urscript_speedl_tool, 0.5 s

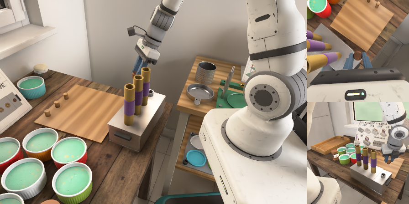R -26 427 715, -35 93 -14, -40 -1 92, 26. Base. Camera 561, 6 62 78, 100 -9 0

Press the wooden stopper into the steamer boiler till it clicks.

speedl(in_tool([-0.094, -0.080, -0.003, 0.00, 0.00, 0.00]), a=5)
rq_move(255)
set_base([0.000, 0.000, 0.000])
